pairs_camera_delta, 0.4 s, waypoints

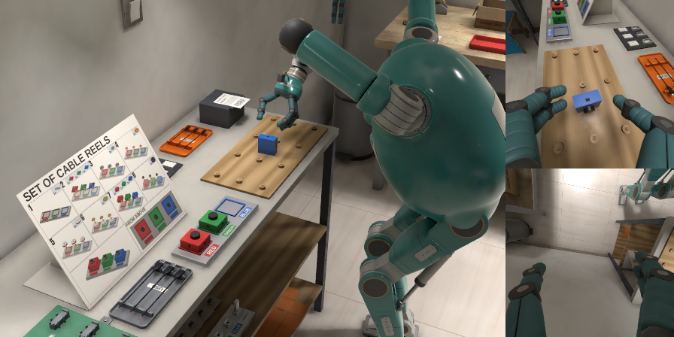R 308 -549 2379, 0 85 53, -25 51 -82, 126, tips 0 -75 146, 12 74 147, -12 74 147. L 54 -143 2038, -49 86 -13, -75 -35 56, 65, tips 0 42 141, 12 -40 142, -12 -40 142. Base. Camera 1058, 0 -85 -53

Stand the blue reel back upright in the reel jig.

R: position x=+0 y=+0 z=+0 | L: position x=-1 y=+27 z=+18 rotation rx=-15.4 ry=-21.6 rz=-1.7 grip=-1 thumb thumb_x=+0 thumb_y=+0 thumb_z=+0 index index_x=+0 index_y=+1 index_z=+0 middle middle_x=+0 middle_y=+1 middle_z=+0 | base forward=+0 left=+0 turn_left=+0.0
